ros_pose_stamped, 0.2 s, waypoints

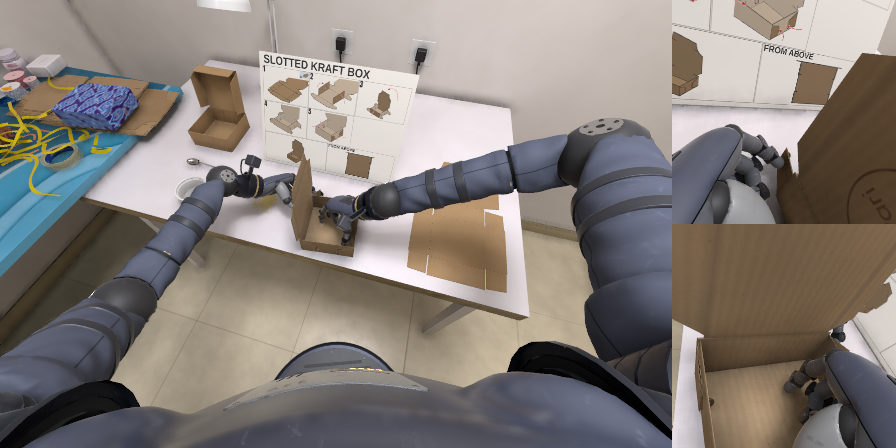R 478 -25 730, -14 20 -97, 81 59 0, 53, tips 16 -1 124, 15 91 126, 7 43 73, -10 40 65, -21 39 58. L 558 38 754, -41 -71 -58, -91 39 18, 52, tips 15 -1 125, 15 -92 126, 6 -43 74, -10 -41 66, -21 -39 60. Base. Head -5 58. Camera 116 -5 1345, 53 -4 -85, -8 -100 0
right_pose: {position: {x: 0.4781, y: -0.0255, z: 0.7302}, orientation: {x: -0.450, y: -0.885, z: -0.057, w: 0.107}}
right_gripper: {position: 0.0533}
right_thumb: {thumb_x: 0.0161, thumb_y: -0.0010, thumb_z: 0.1243}
right_index: {index_x: 0.0154, index_y: 0.0910, index_z: 0.1258}
right_middle: {middle_x: 0.0066, middle_y: 0.0434, middle_z: 0.0728}
right_ring: {ring_x: -0.0102, ring_y: 0.0399, ring_z: 0.0653}
right_little: {little_x: -0.0211, little_y: 0.0393, little_z: 0.0584}
left_pose: {position: {x: 0.5579, y: 0.0378, z: 0.7539}, orientation: {x: 0.522, y: -0.718, z: 0.184, w: 0.422}}
left_gripper: {position: 0.0518}
left_thumb: {thumb_x: 0.0154, thumb_y: -0.0012, thumb_z: 0.1248}
left_index: {index_x: 0.0151, index_y: -0.0924, index_z: 0.1258}
left_middle: {middle_x: 0.0063, middle_y: -0.0435, middle_z: 0.0743}
left_ring: {ring_x: -0.0104, ring_y: -0.0405, ring_z: 0.0660}
left_little: {little_x: -0.0215, little_y: -0.0389, little_z: 0.0598}
base: {forward: 0.0000, left: 0.0000, turn_left: 0.000}
head: {pan: -0.080, tilt: 1.018}

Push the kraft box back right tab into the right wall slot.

right_pose: {position: {x: 0.4766, y: -0.0273, z: 0.7198}, orientation: {x: -0.454, y: -0.883, z: -0.055, w: 0.109}}
right_gripper: {position: 0.0541}
right_thumb: {thumb_x: 0.0149, thumb_y: -0.0001, thumb_z: 0.1247}
right_index: {index_x: 0.0153, index_y: 0.0935, index_z: 0.1261}
right_middle: {middle_x: 0.0066, middle_y: 0.0435, middle_z: 0.0725}
right_ring: {ring_x: -0.0103, ring_y: 0.0408, ring_z: 0.0644}
right_little: {little_x: -0.0207, little_y: 0.0394, little_z: 0.0584}
left_pose: {position: {x: 0.5560, y: 0.0316, z: 0.7519}, orientation: {x: 0.477, y: -0.745, z: 0.158, w: 0.438}}
left_gripper: {position: 0.0509}
left_thumb: {thumb_x: 0.0154, thumb_y: -0.0019, thumb_z: 0.1250}
left_index: {index_x: 0.0152, index_y: -0.0923, index_z: 0.1248}
left_middle: {middle_x: 0.0065, middle_y: -0.0435, middle_z: 0.0742}
left_ring: {ring_x: -0.0105, ring_y: -0.0406, ring_z: 0.0661}
left_little: {little_x: -0.0210, little_y: -0.0389, little_z: 0.0605}
head: {pan: -0.079, tilt: 1.018}
